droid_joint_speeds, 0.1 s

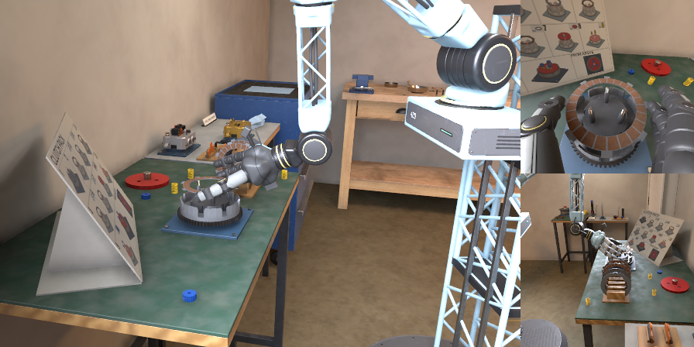R joints -19 53 -8 135 27 -67 99, 691 13 952, 85 -26 -46, -28 -96 1, 143, tips 0 -85 176, 30 94 176, 0 81 179, -30 94 176. Torso joints 629. Base. Camera 664 1191 1353, -7 -95 -30, -100 6 3

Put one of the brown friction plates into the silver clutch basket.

[0.02, 0.05, 0.00, -0.02, -0.02, -0.03, 0.02, 0.16, 0.000, 0.000, 0.000, 0.000, 0.000, 0.000, 0.000, 0.000, 0.000, 0.000, 0.000, 0.000, 0.001, 0.000, 0.000, 0.00]
